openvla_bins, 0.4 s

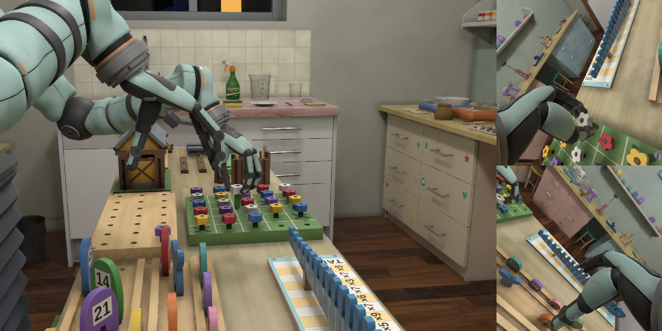R -90 -5 638, 0 98 22, 99 -3 15, 81, tips 13 -10 103, 18 89 104, 3 90 105. L -21 38 960, -1 98 22, -93 -9 37, 20, tips 13 -23 105, 20 -55 105, 6 -56 105. Base. Camera 334, 0 -98 -22

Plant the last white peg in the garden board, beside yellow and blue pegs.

128 128 128 128 128 128 255 128 128 128 128 128 128 128 128 128 184 135 149 129 120 126 16 128 128 128 128 128 128 128 128 128 128 128 128
